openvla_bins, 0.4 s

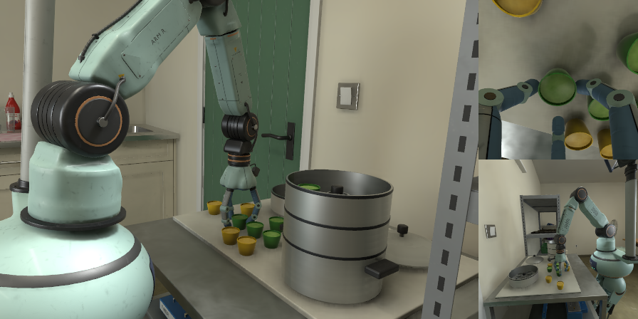R -6 160 993, -3 98 19, 47 18 -87, 56, tips 0 -35 147, 28 16 148, -36 21 146. Base. Camera 394, 3 -98 -19

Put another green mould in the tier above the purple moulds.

128 124 126 128 128 128 72 128 130 127 126 128 128 128 128 128 128 128 128
